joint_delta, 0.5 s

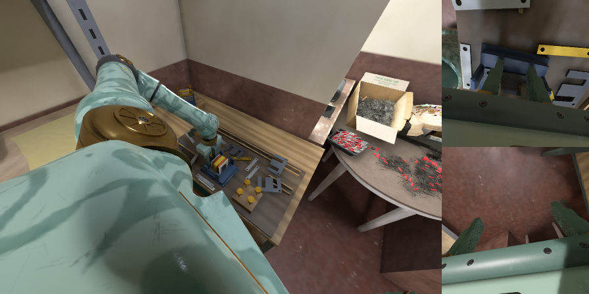R joints 66 47 -77 122 107 -114 110, 371 -187 976, 0 -1 -100, 0 100 -1, 110. L joints 56 92 -95 114 86 -58 -25, 267 467 872, 1 -2 -100, 94 35 1, 37. Torso joints 402. Base. Head 60 48. Camera 85 68 1438, 34 58 -74, 86 -51 0

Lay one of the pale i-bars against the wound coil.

R500500500499500500499500 L530546564559581397518540 B500500500 E499500
